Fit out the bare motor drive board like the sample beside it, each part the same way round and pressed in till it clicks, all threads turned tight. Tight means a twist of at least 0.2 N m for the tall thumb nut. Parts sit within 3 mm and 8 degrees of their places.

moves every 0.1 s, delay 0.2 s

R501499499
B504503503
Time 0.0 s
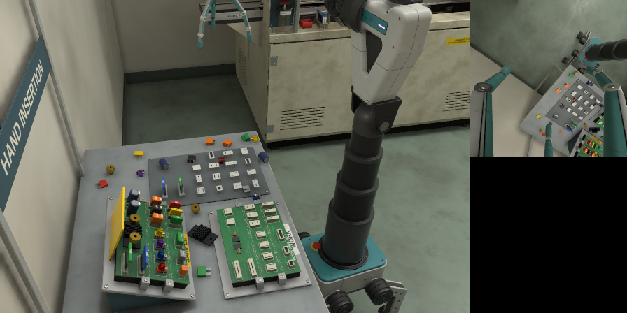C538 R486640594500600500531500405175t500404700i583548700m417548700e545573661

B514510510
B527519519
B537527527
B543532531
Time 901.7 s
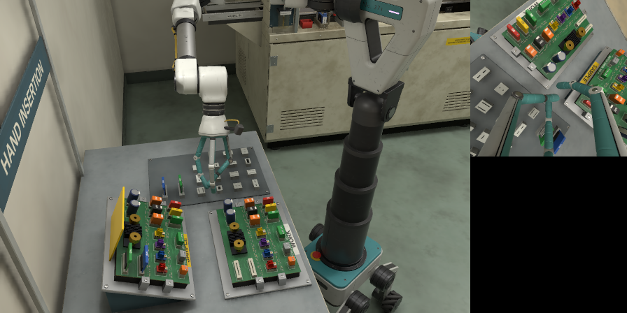C538 R483701477500592461408484465035t500519687i523513699m477513700e469597584

R492499505504534487500e500498501
R492499506504534488500
R492499505504534488500
R492499505504534488500
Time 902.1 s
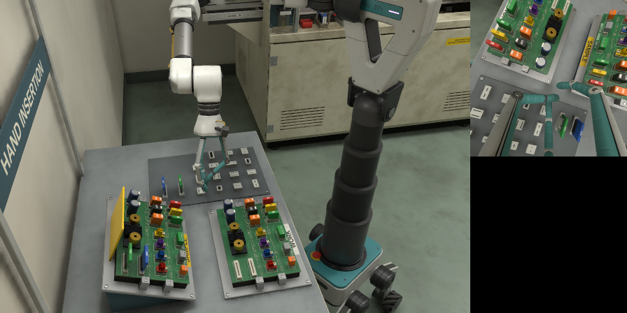C538 R480701479500594465400500501035t500519687i523513699m477513700e469597584

R492499506504535488500
R492499506504535489500
R491498506504535490500
R492498505504535490500
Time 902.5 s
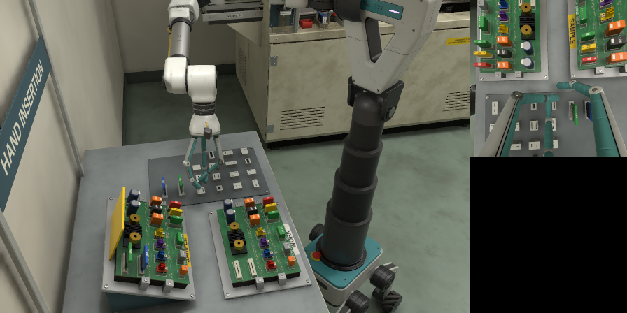C538 R477701481500595470408512538035t500519687i523513699m477513700e469597584

R492499505504535490500e500499498
R492499505504535491500e499497496
R492499505504535491500e499497496
R492499506505535492500e499499497
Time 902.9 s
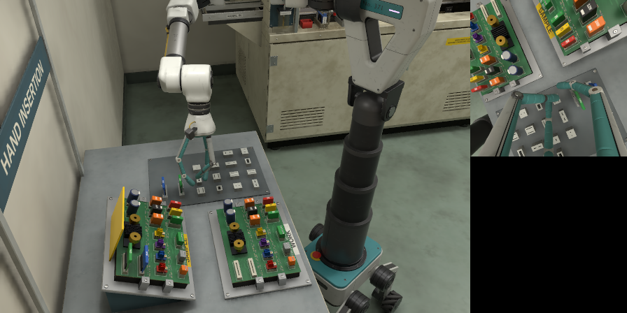C538 R473701483500597474432519571035t500519687i523513699m477513700e469598584

R491498505505536492500
R491498505505536493500
R492499505504536493500
R492499505504536494500
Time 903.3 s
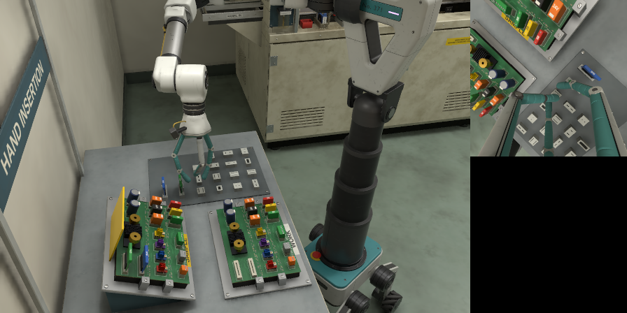C538 R470701485500598479466519592035t500519687i523513699m477513700e469597582

R492499506504536494500
R492499505504536494500
R492499506504536495500
R492499505504536495500
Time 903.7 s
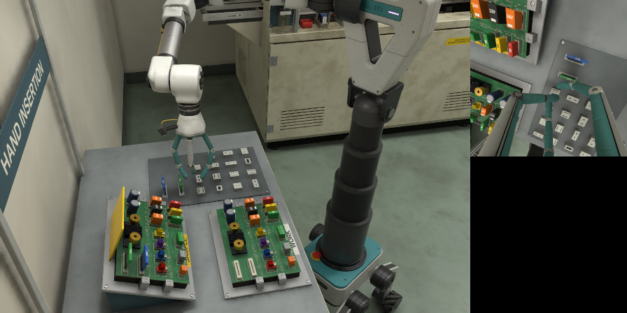C538 R467702487500599484506516599035t500519687i523513699m477513700e469597581

R492499506505536496500e499497494
R491499505505536496500
R491499505505536496500
R492499505504536497500
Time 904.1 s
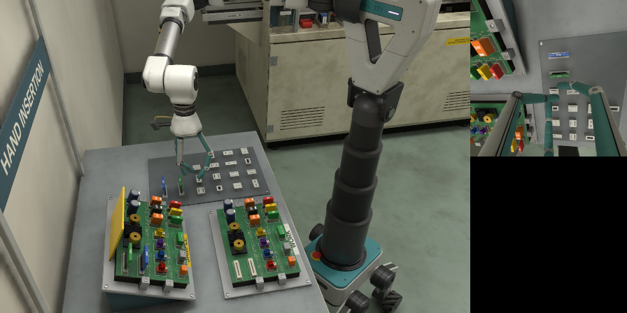C538 R464702489500599489545510589035t500519687i523513699m477513700e469597580

R492499505504535498500
R493499506504534498500
R493499505504532498500
R493499504504530499500
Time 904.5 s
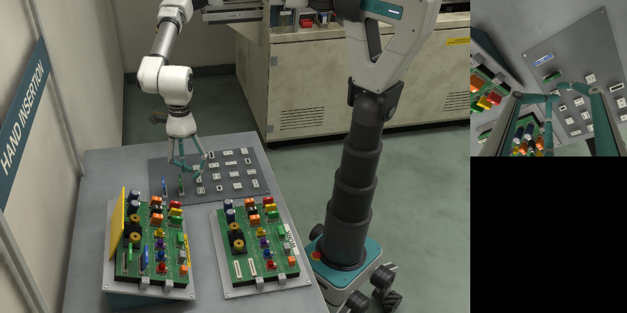C538 R461702491500600494576504565035t500519687i523513699m477513700e468596578

R494499504504528499500
R495499504503525500500
R496502503502521500500
R497509503502515500500e499501494
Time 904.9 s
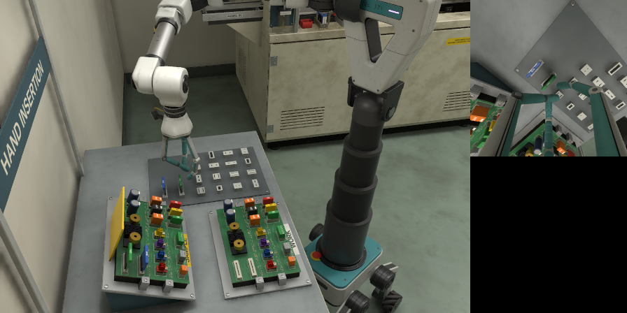C538 R458702492500600498593501537035t500519687i523513699m477513700e468597576

R499511502501510500500e500503496
R500509501501505500500
hold
hold
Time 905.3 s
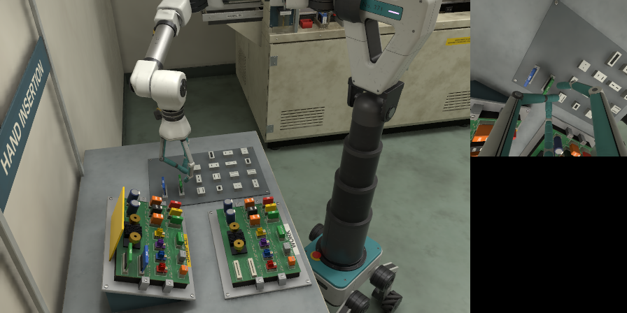C538 R457705493500600500598500520035t500519687i523513699m477513700e468597575

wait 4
R501498500
hold
hold
Rt500476511i496498500m503498499
Rt500477511
Rt500478508
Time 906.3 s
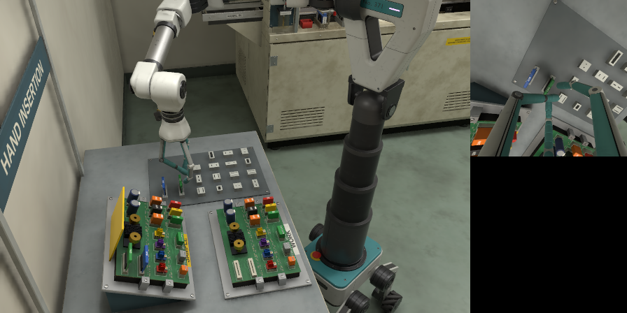C538 R457705493500600500598500519035t500519687i523513699m477513700e468597575

Rt500482503m501499500
hold
hold
hold
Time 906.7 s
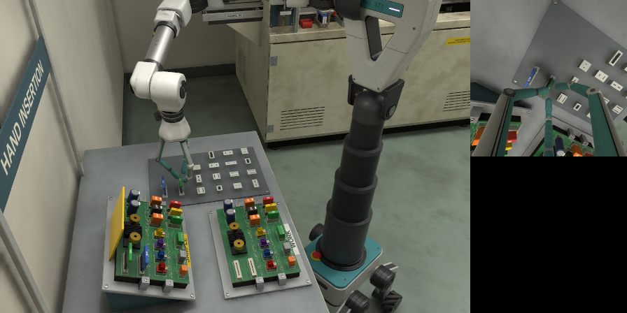C538 R457705493500600500598500519024t500491698i519511699m480512699e468597575

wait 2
R502503500
R503508500500499500500
R503513500
R503514500
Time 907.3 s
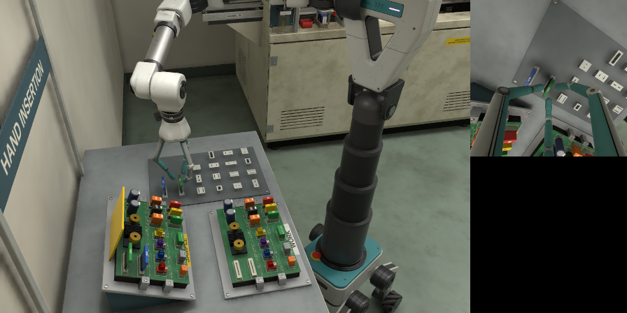C538 R457706493500600500598500519029t500482699i519511699m480511699e468597574

R503512500
R503509500
hold
R502502500
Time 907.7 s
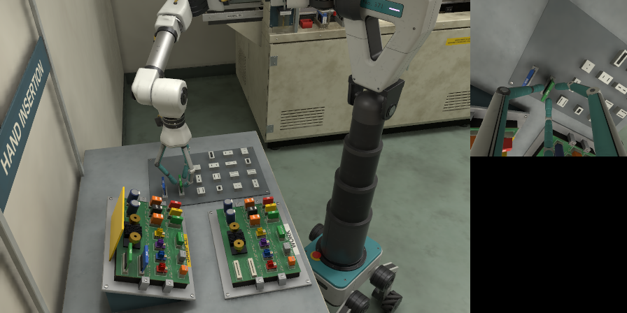C538 R457710494500600500598500520029t500482699i519511699m480511699e468599573

hold
hold
hold
Rt500519496i479488493m519489495
Ri478487492m522487492
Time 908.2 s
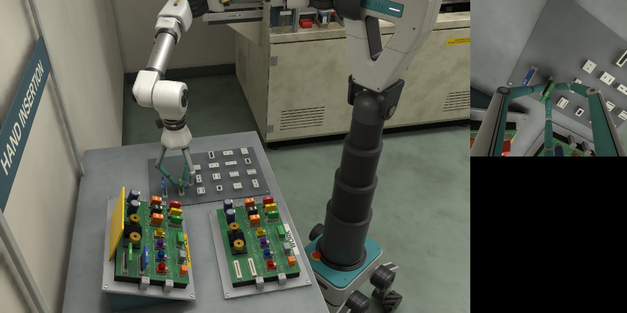C538 R457712494500600500598500520029t500482699i519511699m480511699e468600573

Rt500518496i479487491m522488491
R501499500t500520493i481484489m520486489
Rt500521492i483481489m518483489
Ri484480489m517482489
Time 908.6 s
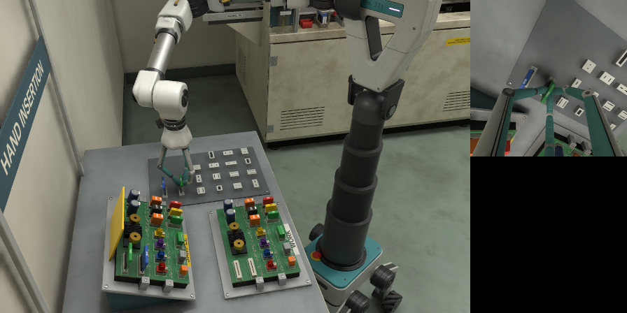C538 R457712494500600500598500520004t500492698i504507695m494506696e468600573

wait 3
R500495500
R500491500
R500487499
R500486499
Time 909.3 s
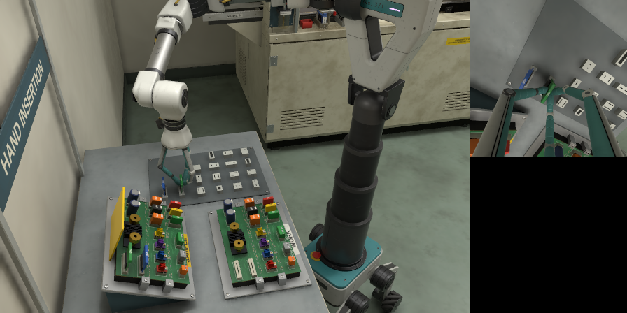C538 R458712494501600500598499520002t500493698i504506695m495506695e468600573

R501489499
hold
hold
hold
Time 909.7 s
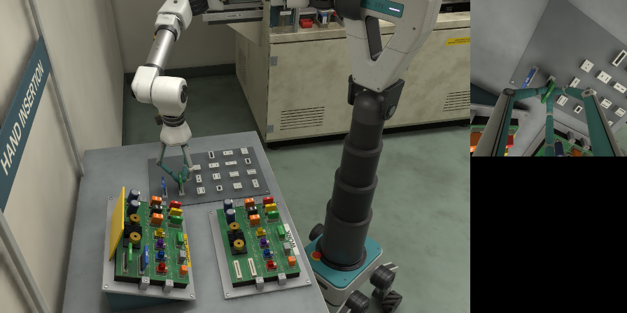C538 R457708493500600500598500520002t500493698i504506695m495506695e468599574

hold
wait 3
R507492489
R514486475500500499500
R524484455500500498500
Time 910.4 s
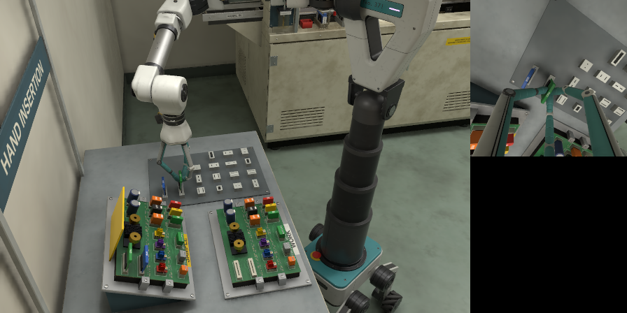C538 R457708493500600500598500520002t500493698i504506695m495506695e468599574

R532487438501500497500e499502447
R538490428501500496500e501503434
R541492424501500496500
R541492423501500496500
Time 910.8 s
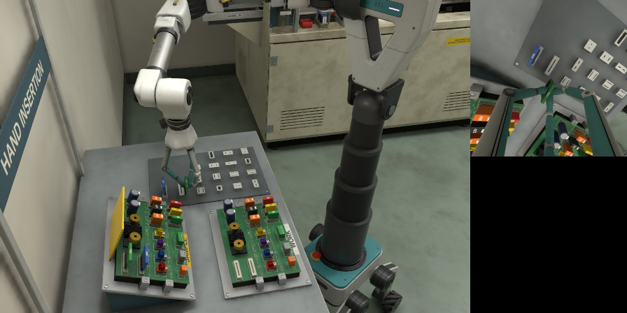C538 R464704480503600500598497520002t500493698i504506695m495506695e467598565

R541491423500500496500
R541491423500500496500
R542492423500500496500
R542493423500500496500
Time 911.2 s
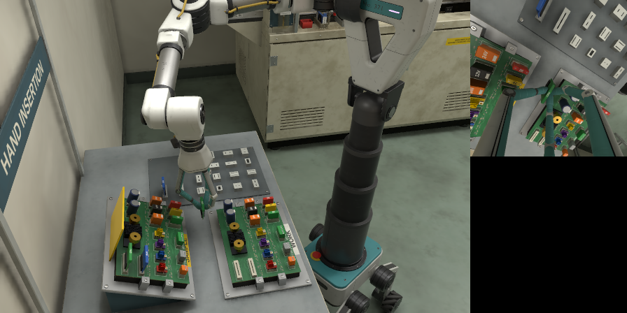C538 R476702458507600502598493520002t500493698i504506695m495506695e470600541

R541493424500500496500
R538493430500500496500
R534496439500500497500
R525504456499501498500
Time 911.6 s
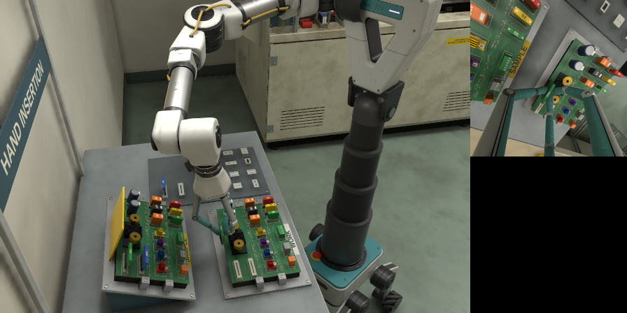C538 R491700431513599503597487520002t500493698i504506695m495506695e480603518

R516514473
R508515488
R503509495499500500500
hold
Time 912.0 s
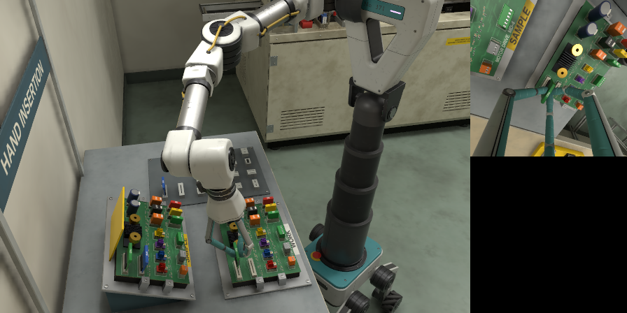C538 R499702417515599503597485519002t500493698i504506695m495506695e491607502

R502500500
R502499500500500500500
hold
hold
hold
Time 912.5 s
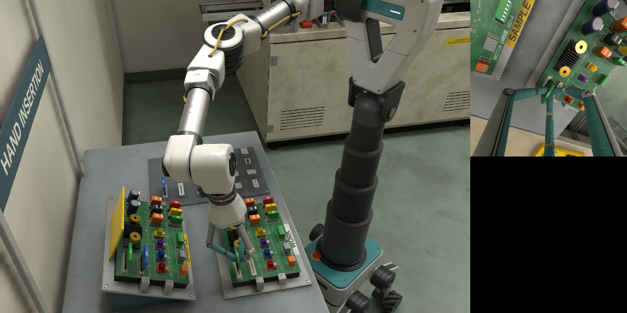C538 R499703416515599502597484520002t500493698i504506695m495506695e492609501

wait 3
R501499503496500499500
R501499505492501497500
R500500507489501496500
R500500507488501496500
R500501504491501497500
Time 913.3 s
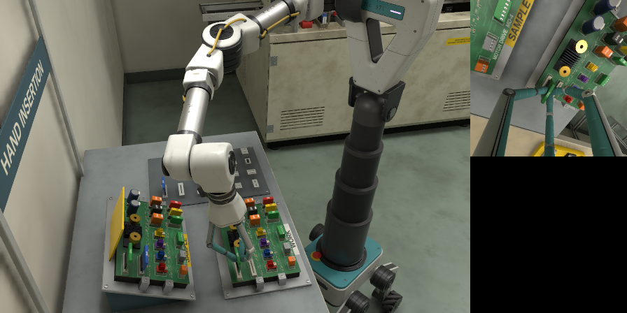C538 R499703416516599499597484520002t500493698i504506695m495506695e490609504

R501503502
hold
R502502500499500499500
R502501501
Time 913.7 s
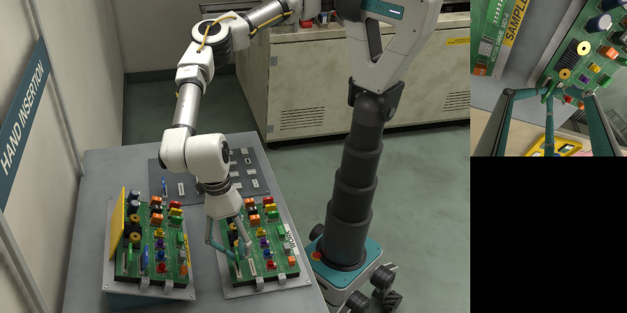C538 R499704417520597488596483521002t500493698i504506695m495506695e484611512

R501500502
hold
R501500502
hold
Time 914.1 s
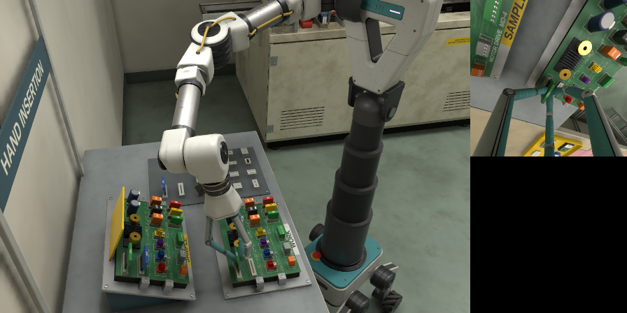C538 R499705417521597488596482521002t500493698i504506695m495506695e484612513

R501500501501500501500
R501502500503500501500
R502503498506500502500
R502504496509500502500
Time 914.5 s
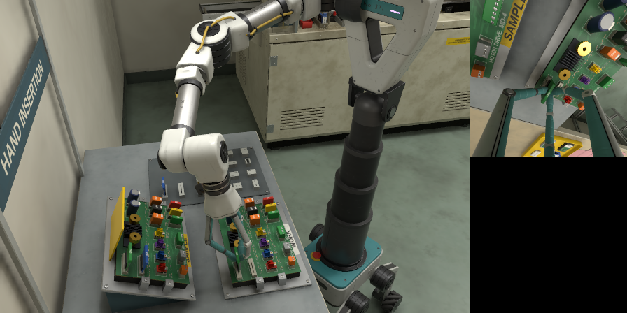C538 R499705417521597488596482521002t500493698i504506695m495506695e484612513

R502504495510500502500
R502505495511500502500
R503505495510500502500
R503505496
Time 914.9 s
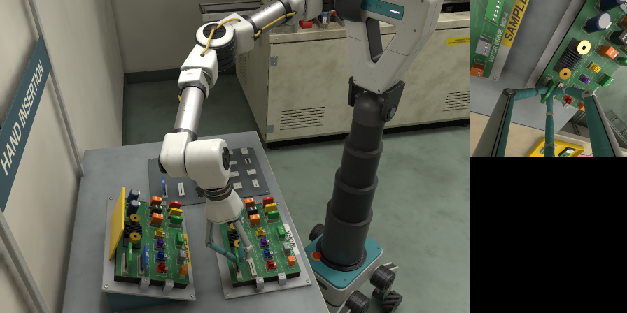C538 R499705416519598495596482519002t500493698i503506695m495505695e488611507

R502506499
hold
hold
hold
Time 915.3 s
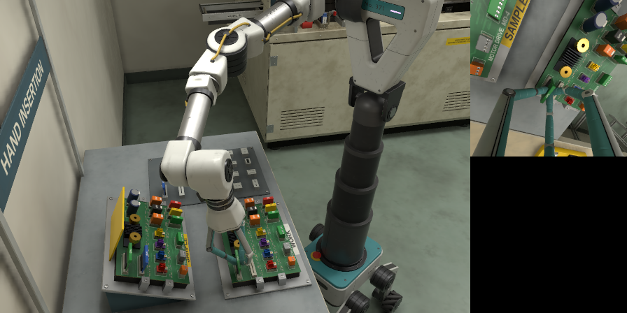C538 R499706415518598503597482518001t500493698i503506694m495505695e494612500

R501506502
R501508502
R501510502
R501512502
R500513502
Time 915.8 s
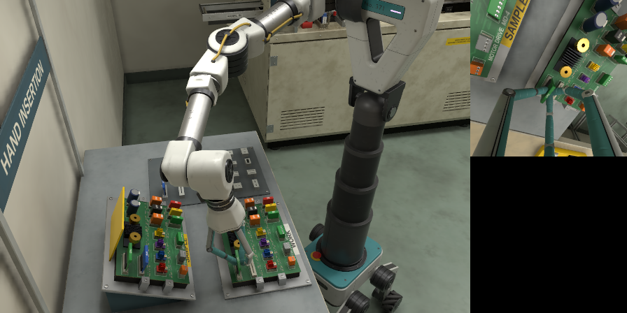C538 R499706415518598503597482518001t500493698i503506694m495505695e494612499

R500515502
hold
hold
hold
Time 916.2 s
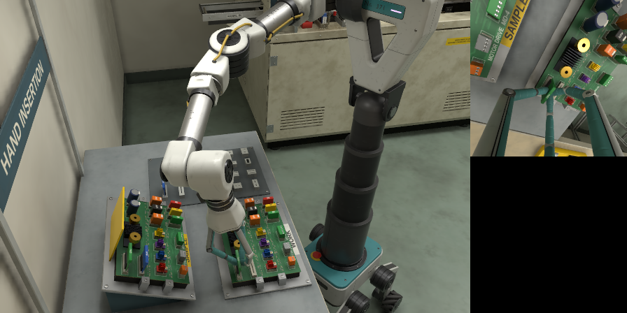C538 R499706415518598503597482518002t500494698i503507693m495506695e495612499

R501515502
R501516502
hold
hold
R500518502
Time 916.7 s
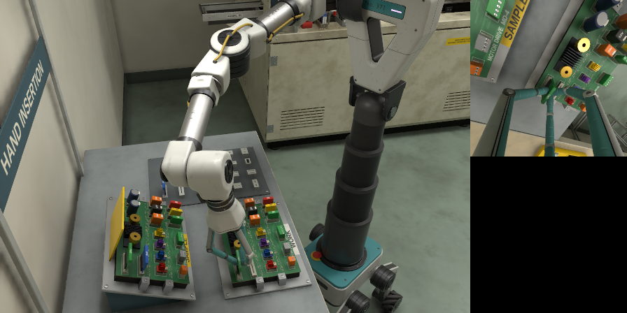C538 R499706415518598503597482518002t500494697i503507693m495506695e495612499

R500519502
R500520502
hold
hold
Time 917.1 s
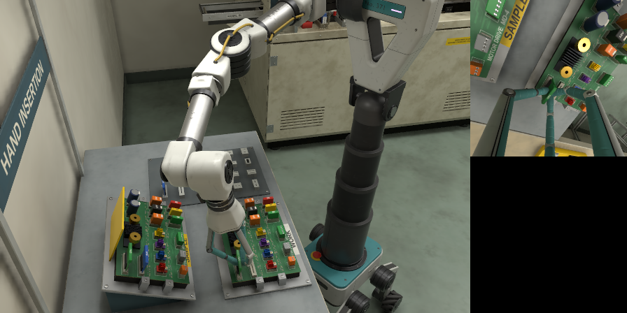C538 R499707415518598502597482518002t500495697i503508693m495507695e496613499

hold
R501521502
R501522502
hold
R500522502
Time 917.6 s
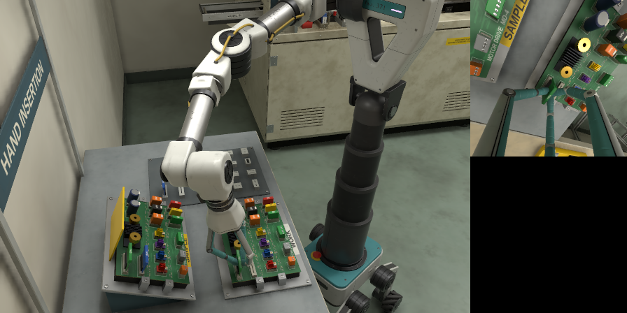C538 R499707415518598502597482518002t500495697i503508692m495507695e496613498

hold
hold
R500524502
R500526502
hold
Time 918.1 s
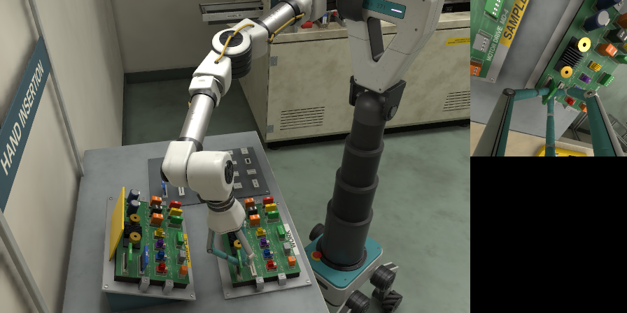C538 R499707415518598502597482518002t500496696i503509692m495508695e496613498

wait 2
R499522502
R500518502
R500515502
R500511502
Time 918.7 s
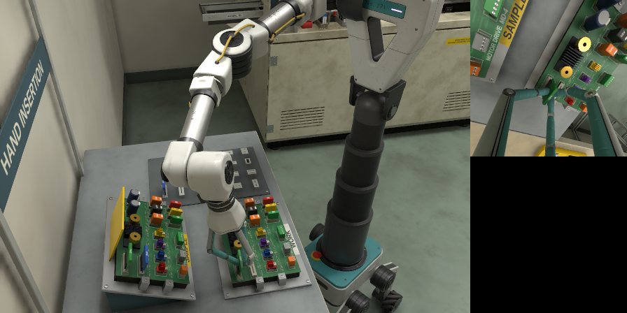C538 R500707415518598502597482518003t500496696i503509692m496508694e496613498

R500508502
R500504502
R500501502
R501498502
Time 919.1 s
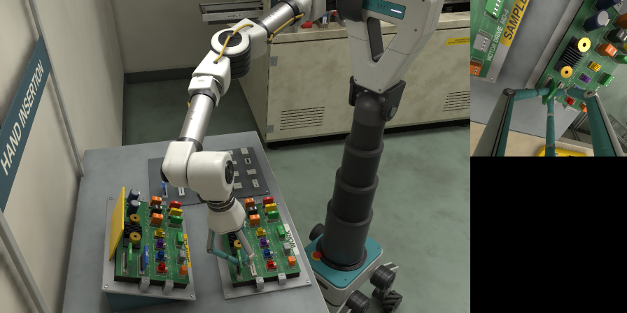C538 R499707415518598503597482518002t500496696i503509693m495508695e496613499

R502495502
R502492502
R502489502
hold
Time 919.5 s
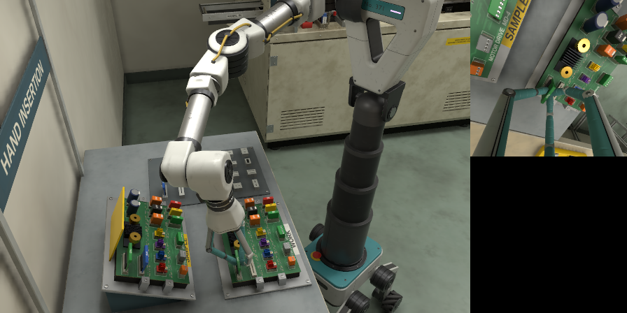C538 R499706415518598503597482518002t500494698i502507694m495506695e495612499

hold
hold
hold
R502497500
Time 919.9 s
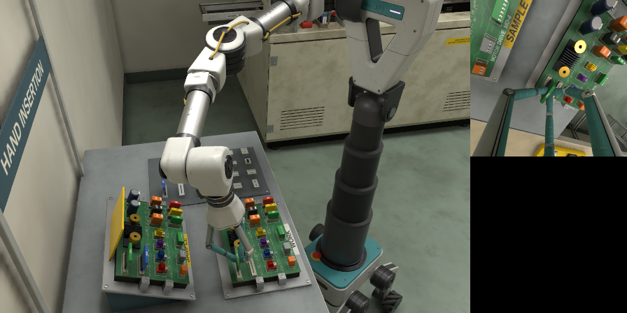C538 R499704416518598503597482518001t500493698i503506694m495505695e493610500

R502496500
R502496500
R502497500
hold
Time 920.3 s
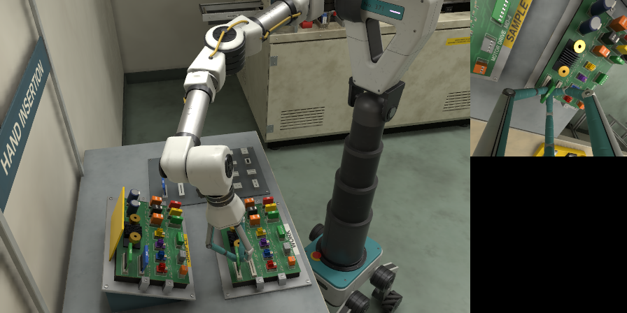C538 R499703416518598503597482518001t500493698i503506694m495505695e493610500

hold
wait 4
R502500497503496502500
R502502495505493504500
R503503495505493504500
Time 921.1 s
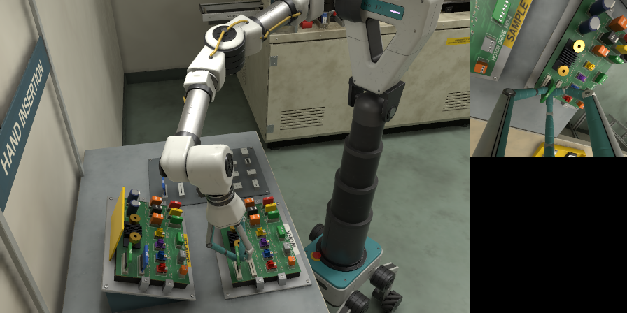C538 R499703416518598503597482518001t500493698i503506694m495505695e493610500

R503505497
hold
R501503501
R501501500
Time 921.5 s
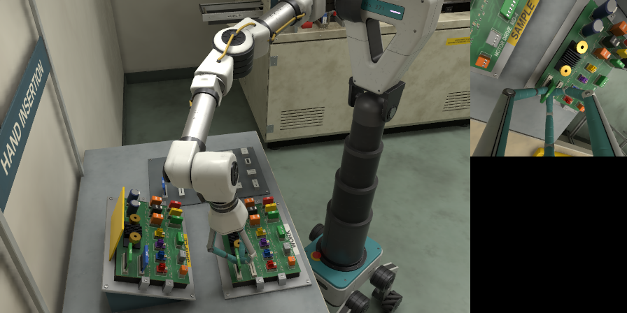C538 R499704415514599509596484523001t500493698i503506694m495505695e498610495

R502500499
R502499498
R502499498
hold
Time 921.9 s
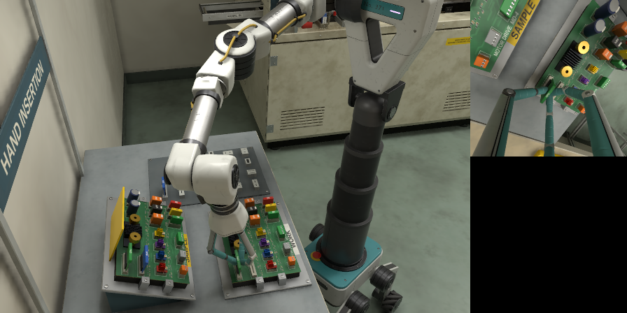C538 R499705415514599509596484524001t500493698i503506694m495505695e499611494

hold
R501501501497500500500
R500502503494500500500
R500503505492500499500
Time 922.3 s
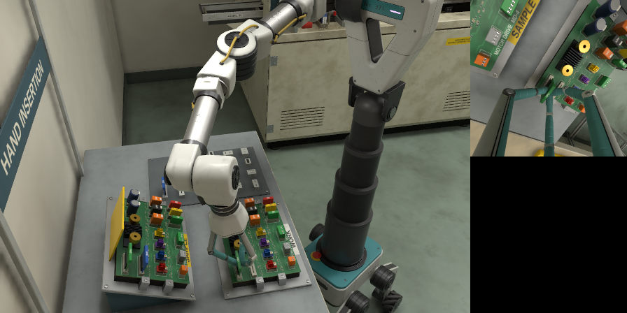C538 R499705414514599509596484524001t500493698i503506694m495505695e500611494

R499502507491500499500
R499504507490500498500
R500504507490500498500
R500505506
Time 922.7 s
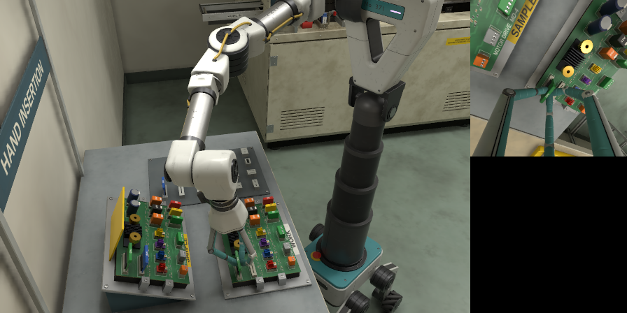C538 R499705415515599502596485525002t500493698i502506694m495505695e494611500

R501506503
R501506501500500500500
hold
hold
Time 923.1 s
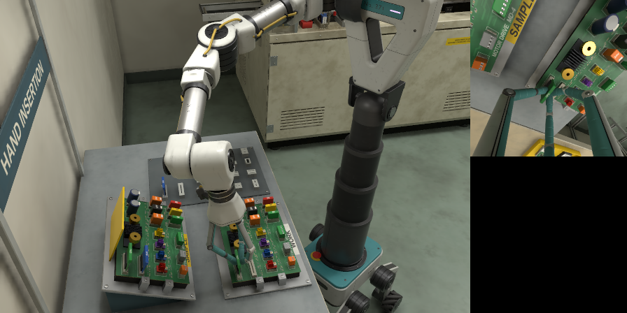C538 R499706416517598493595486526001t500493698i502506694m495505695e488611507

hold
R501508501
R501510501
R501512501
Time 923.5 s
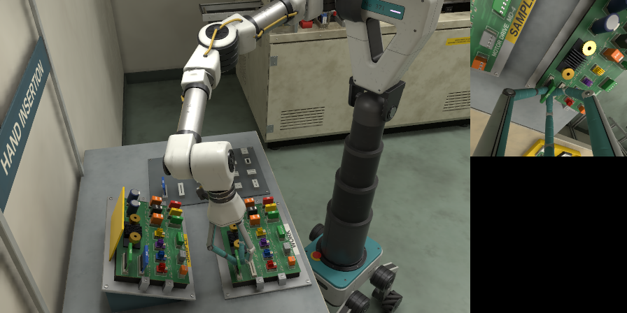C538 R499706416516598494595486526001t500493698i502506694m495505695e489611506

R500513502
R500513502
hold
hold
